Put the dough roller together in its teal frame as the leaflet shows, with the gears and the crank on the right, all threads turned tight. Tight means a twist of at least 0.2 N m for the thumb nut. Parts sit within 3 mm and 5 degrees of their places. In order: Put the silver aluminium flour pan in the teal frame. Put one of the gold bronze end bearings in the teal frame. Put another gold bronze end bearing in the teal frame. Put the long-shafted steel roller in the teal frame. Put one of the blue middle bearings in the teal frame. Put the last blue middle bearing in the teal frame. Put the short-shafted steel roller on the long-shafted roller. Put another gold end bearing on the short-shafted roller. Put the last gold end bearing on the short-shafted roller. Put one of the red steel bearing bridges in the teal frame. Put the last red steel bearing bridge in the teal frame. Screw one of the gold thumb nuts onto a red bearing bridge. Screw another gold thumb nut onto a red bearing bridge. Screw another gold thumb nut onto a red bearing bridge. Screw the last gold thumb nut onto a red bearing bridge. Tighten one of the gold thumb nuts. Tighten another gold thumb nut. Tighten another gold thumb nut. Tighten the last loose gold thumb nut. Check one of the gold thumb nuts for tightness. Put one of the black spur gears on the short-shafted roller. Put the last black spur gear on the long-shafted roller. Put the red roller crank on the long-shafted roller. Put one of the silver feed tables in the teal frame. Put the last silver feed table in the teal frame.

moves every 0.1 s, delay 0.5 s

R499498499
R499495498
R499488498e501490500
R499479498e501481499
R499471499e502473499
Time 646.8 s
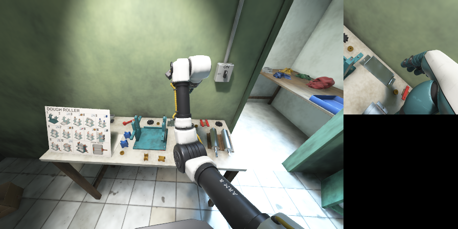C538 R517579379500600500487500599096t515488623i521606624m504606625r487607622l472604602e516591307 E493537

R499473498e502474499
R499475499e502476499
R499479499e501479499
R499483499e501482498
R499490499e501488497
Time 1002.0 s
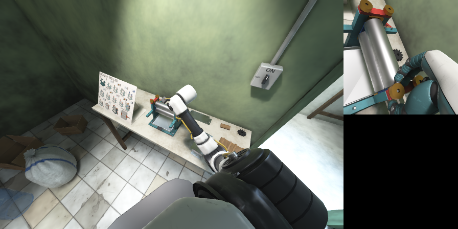C548 R508629378500600500473500596033t515523624i523571625m506571625r490540566l478539559e550624299 E466547

R499498499500482500500
R500498499500482501500
R500499500500482501500
R500499500500482500500
R499498500500482500500
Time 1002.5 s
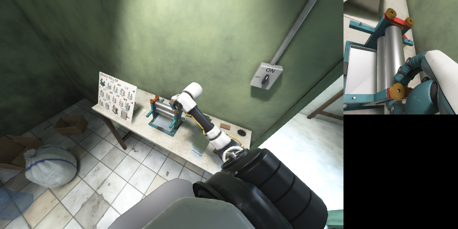C548 R507629378501600500443500582033t515523624i523571625m506571625r490540566l478539559e564618302 E466547

R498498499500482500500
R498498499500481501500
R499498499500481500500
R500498500500486500500
R499499499500493500500
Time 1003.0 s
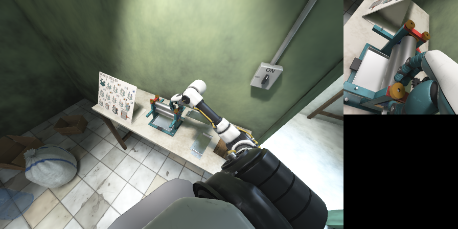C548 R508629378500600500420500559033t515523624i523571625m506571625r490540566l478539559e573610306 E466547

hold
hold
hold
Rt500505500i500496500m500495500
hold
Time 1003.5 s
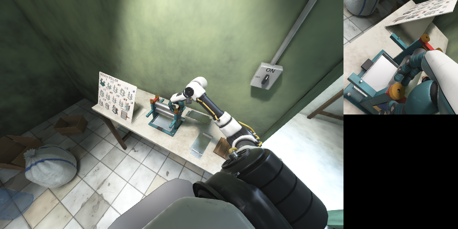C548 R508629378500600500406500534033t515523624i523571625m506571625r490540566l478539559e574606310 E466547

Rt500505500i500496500m500495500
Rt500504500i500496500m500495500
Rt500501500i500496500m500495500
Rt500499500i500496500m500499500
Rt500505499i500498500m500497499
Rt502518495i499494498m500492496r500500498l501501498
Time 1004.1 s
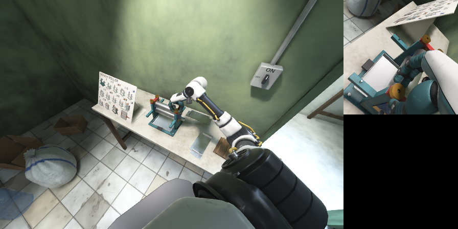C548 R507629378500600500406500533025t515527624i523567625m506567625r490540566l478539559e573606310 E466547

Rt503529490i498489496m500487494r500500497
Rt503527490l501501497
Rt502523492m499488495r500500497
Rt502521493i499491497r500500497l501500498
R499498499500504500500l500500498
R499498499500512500500m500489496r500500497l500500498
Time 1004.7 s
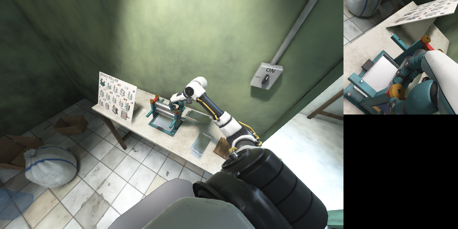C548 R507629378500600500406500533020t515529624i524564625m506564625r490540565l479539558e573606310 E466547

R499498499500518500500
R499498499500520500500r500501497l500501498
R499498499500520500500
R499498499501521500500
R499498499501521500500t504521493i498491497m500488495r500501498l500501498
R499498499500520499500t505522493
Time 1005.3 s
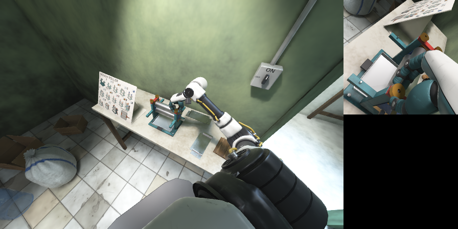C548 R507629378500600500408500540019t515530624i524563625m506563625r490540560l479540555e574606309 E466547

R499498500500520499500t505524492i498490497m499487495
R499498499500520500500t506527490i498488496m499485493r499501499
R500498499500520500500t507530488i498487496m499484493
R500498500500520499500
R499498499500521499500t508529488r500501500
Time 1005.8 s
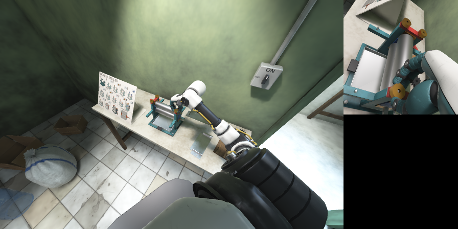C548 R507629378499600500429499570018t513530624i524563625m506564625r490541557l478541552e572612304 E466547

R499498499500521499500t509529488i497487495
R500498499500517499500
R500498499500512500500
R500498499500509500500
R500498499500508500500t511529488
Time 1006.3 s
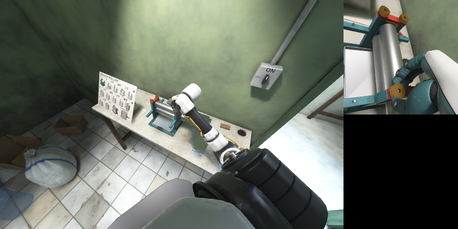C548 R508629378500600500457500590017t512530624i525562625m506563625r490542556l478542551e559620300 E466547

R500498499500507499500
R500498499500507499500
R500498499500507500500
R500498499500507500500t512529488m499484492
R500498499500507500500
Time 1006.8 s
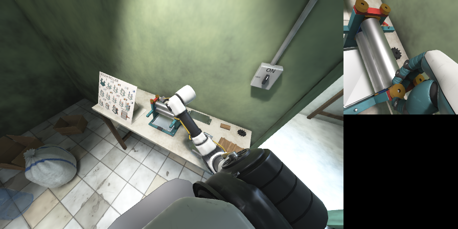C548 R508629378499600500483500599017t511531624i525562625m506564625r490543556l478542551e548625298 E466547

R500498499500508500500
R500498499500508499500t513530488i496487495
R499498499500498500500
hold
hold
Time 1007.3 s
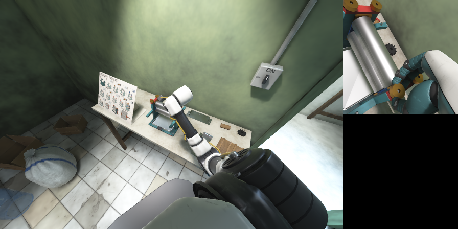C548 R508629378500600500494500600017t511531624i525562625m506564625r490543556l478542551e542626297 E466547

hold
hold
Rt508522493i498490497m500489496
Rt503507498i500497499m500497499
Rt500499500i500501500m500501500
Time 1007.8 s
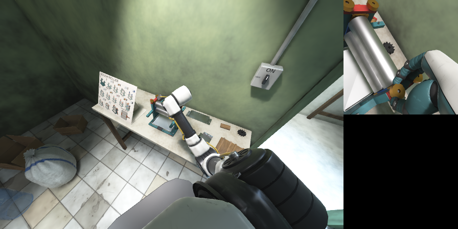C548 R508629378500600500497500600018t514530624i524563625m506563625r490543556l478542551e541626297 E466547

Rt500497500i500504500m500503500
Rt500494500i499506500m500505500
Rt501493500i500508500m500507500r500500503l500499501
Rt501495500i500505500m500505500r500497506l501498505
Rt501498500i500502500m500502500r500499504l500498504
Rt501501500r500498506l501498504
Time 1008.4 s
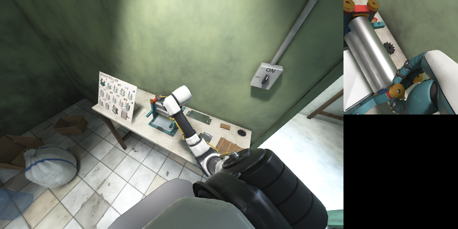C548 R508629378499600500497500600021t514528624i524564625m506565625r490543556l478542551e541626297 E466547

Rr500499505l501498503
Rr500498503l501499503
Rr500500502
hold
Rl500501502
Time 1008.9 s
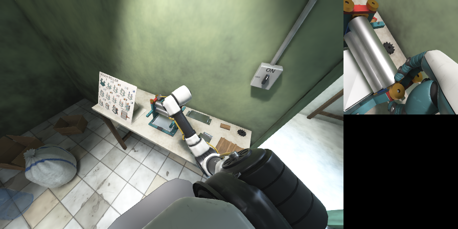C548 R508629378499600500498500600034t515522624i524571625m506571625r490541561l478540555e541626297 E466547

R500490499500498500500i500499500l500501501
R500477499500495500500
R502473502501490500500
R503482505500484500500
R504491507500481500500
R504495506500481500500
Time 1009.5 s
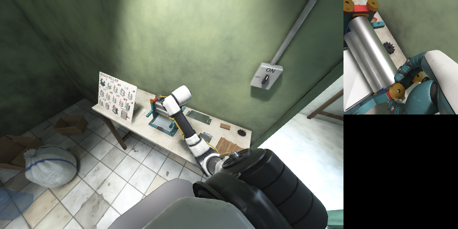C548 R507629378499600500497500600033t515523624i523571625m506571625r490540566l479539559e541626297 E466547

R504496506500481500500
R503497506500481500500
R503498506500481500500
R503498506500481501500
R504498506500482501500
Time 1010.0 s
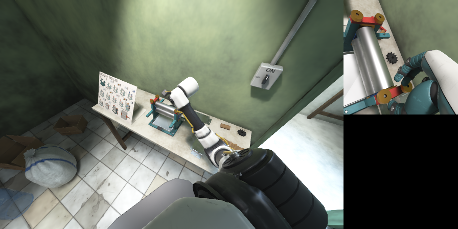C548 R509621381500600500474500597033t515523624i523570625m506571625r490540566l479539559e551621304 E466547

R504499506501482500500
R504500506501481500500
R503500507500481500500
R503500507500481501500
R503500507500481501500
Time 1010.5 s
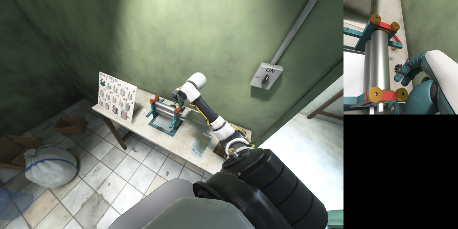C548 R511620384500600500443500582033t515523624i523570625m506571625r490540566l479539559e567611309 E466547

R504502506500481500500
R504503506500481499500
R503506505500483500500
R501509503500487500500
R500512500500492500500
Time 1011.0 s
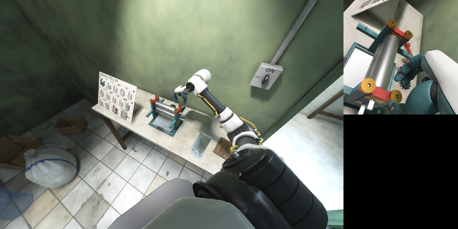C548 R513621388500600500419500558033t515523624i523570625m506571625r490540566l479539559e574603313 E466547

R500514499500496500500
R500511499
hold
hold
hold
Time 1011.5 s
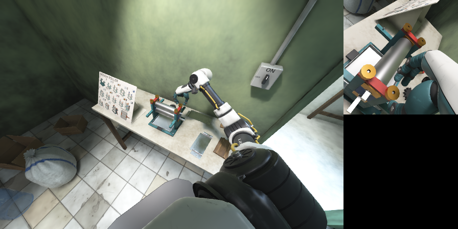C548 R515625391500600500406500533033t515523624i523570625m506571625r490540566l479539559e571601317 E466547

Rt500505500i500497500m501495500
R499499499
R499499499501499500500i500497500m500495500
R499499499501501500500t500504500i500497501m500494500
R499498499500508500500t500504500i500497501
R499498498500516500500t500499500i500496500m500499499
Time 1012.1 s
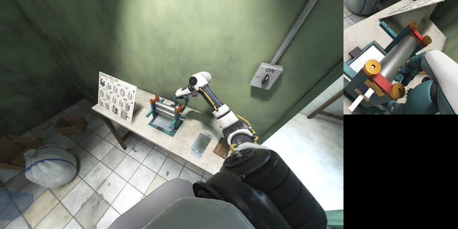C548 R515629391500600500405500531032t515523624i523570625m506571625r490540566l479539559e569602316 E466547

R500498498500519500500i500493500m500500499
R500498498500520500500t501508498i500496499m499494498
R500498499500520500500t502519495i499491497m499488496r500500497l500500498
R500499499500521500500t503528490i498486494m499484494l501500497
R500499499501521500500t503528490m500484493r500500497
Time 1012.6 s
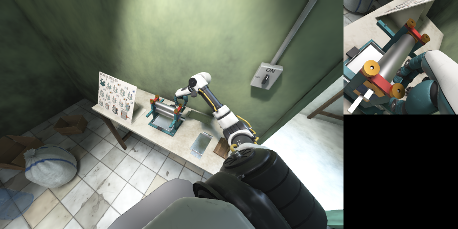C548 R515629391500600500407500538022t515528625i524566626m507564626r490540566l479539559e570603315 E466547

R500498499501520500500t502521493i498490497m500487495r500500497l501501497
R500498499500520499500r500500497
R500498499500520499500l500500498
R500498499500520500500i497489496r500500497l500500498
R500498499500520500500
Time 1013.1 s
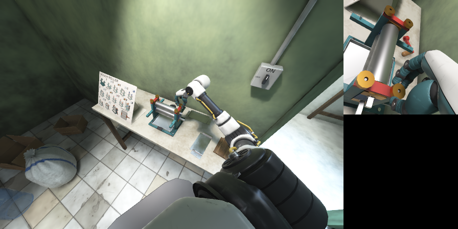C548 R515629391500600500427500568018t515530624i525562625m506564626r490540563l479539557e572606311 E466547

R500498499500520500500
R500498499500520499500r500501498l500501498
R500498499500520499500
R500498499500521500500
R500498498501520500500i498490497r499501499l500501499
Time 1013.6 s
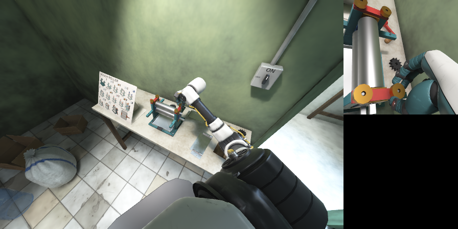C548 R515629391500600500456500590018t515530624i524563625m507564626r490540559l479540553e567612308 E466547

R500498498501519499500
R500498498500512499500
Rt501521493r500502499
Rt502522492i498489496m499486494
Rt502525490i498487495m499485493
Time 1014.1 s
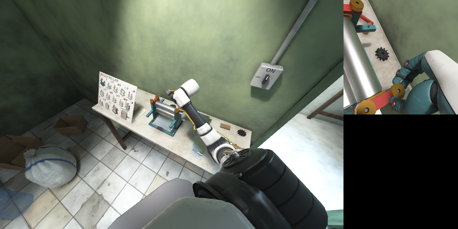C548 R515629391499600500491500600018t515530624i524563625m506564626r490541557l478541551e554619306 E466547

Rt502528489i497486495m499484492
Rt502529488i497485495m499483492
hold
hold
hold
Rt501521493i498489496m501488495
